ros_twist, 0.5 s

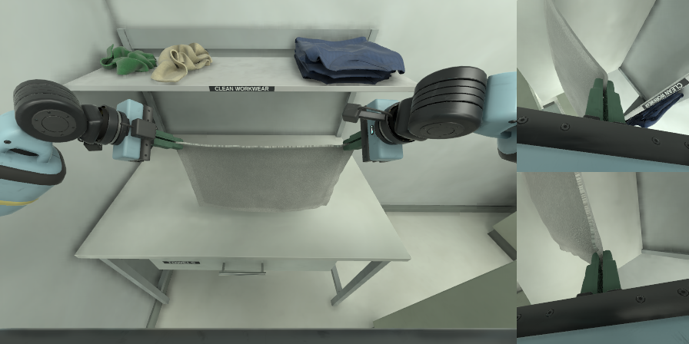R 514 -222 1153, 65 12 -75, 76 0 65, 3. L 515 199 1155, 56 -51 -66, 76 0 65, 3. Base. Head 0 43. Camera 137 0 1414, 73 0 -68, 0 -100 0

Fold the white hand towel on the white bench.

right_twist: {linear: {x: 0.000, y: 0.000, z: 0.000}, angular: {x: 0.00, y: 0.00, z: 0.00}}
right_gripper: {position: 0.000}
left_twist: {linear: {x: 0.000, y: 0.000, z: 0.000}, angular: {x: 0.00, y: 0.00, z: 0.00}}
left_gripper: {position: 0.000}
cmd_vel: {linear: {x: 0.000, y: 0.000}, angular: {z: 0.000}}
head: {pan: 0.00, tilt: 0.00}
